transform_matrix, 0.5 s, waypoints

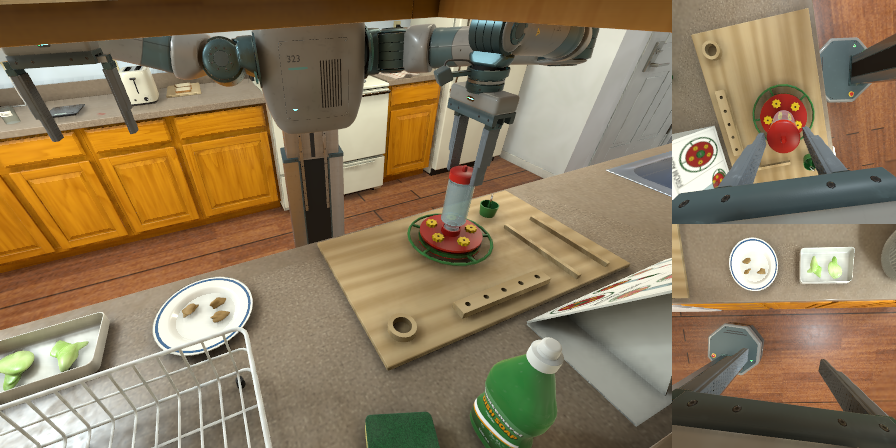R 353 -489 316, 0 0 -100, 0 -100 0, 128. L 529 241 207, 0 0 -100, -99 -11 0, 67. Base. Camera 1059 -147 519, -79 16 -59, 22 98 -3
right matrix: 1.000 0.000 -0.002 0.353 0.000 -1.000 0.002 -0.489 -0.002 -0.002 -1.000 0.316; gripper: 0.128
left matrix: 0.111 -0.994 -0.001 0.529 -0.994 -0.111 0.004 0.241 -0.004 0.001 -1.000 0.207; gripper: 0.067
base: 0.000 0.000 0.000

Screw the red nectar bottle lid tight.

right matrix: 1.000 0.000 -0.001 0.353 0.000 -1.000 0.001 -0.489 -0.001 -0.001 -1.000 0.316
left matrix: 0.952 -0.305 0.001 0.530 -0.305 -0.952 0.005 0.242 0.000 -0.005 -1.000 0.207
